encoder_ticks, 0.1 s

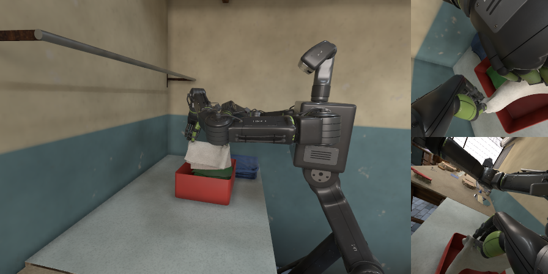R joints 77 39 -70 110 108 -56 -19, 392 9 264, -11 29 -95, 9 96 28, 0, tips 15 37 123, 22 51 126, 2 50 125, -12 47 122, -28 49 109. L joints 85 14 -65 75 77 -88 -28, 552 14 262, 15 30 -94, -17 95 27, 0, tips 17 -36 124, 21 -53 126, 3 -46 125, -12 -47 121, -27 -49 109. Torso joints 479. Base. Camera 186 924 487, 31 -93 -21, -95 -32 4
2926,2491,1257,3299,3278,1411,1830,0,15,37,123,22,51,126,2,50,125,-12,47,122,-28,49,109,3011,2206,1311,2898,2929,1049,1731,0,17,-36,124,21,-53,126,3,-46,125,-12,-47,121,-27,-49,109,479,0,0,2048

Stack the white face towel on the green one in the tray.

2884,2508,1258,3311,3266,1445,1803,0,19,72,106,19,29,116,5,40,119,-12,48,121,-28,49,109,3002,2194,1292,2890,2911,1047,1730,0,20,-72,106,19,-29,115,5,-36,119,-12,-47,121,-27,-49,109,479,0,0,2048
